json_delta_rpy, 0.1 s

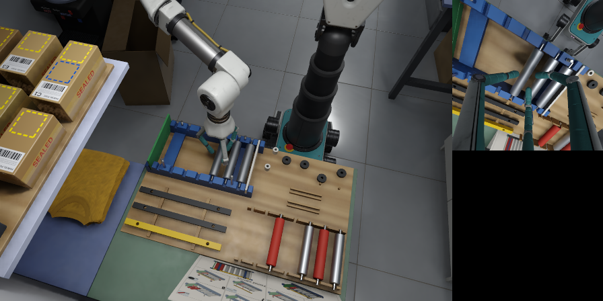R 447 -278 863, 1 0 -100, 2 100 0, 40, tips 0 -29 199, 21 14 198, -21 14 198. Base. Camera 921 -117 1765, -47 -14 -87, -26 96 -2

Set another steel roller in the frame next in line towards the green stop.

{"arm": {"position": {"x": 8.3, "y": 12.4, "z": 9.3}, "grip": 0.25, "middle": {"middle_x": -1.1, "middle_y": -0.1, "middle_z": 0.5}}}
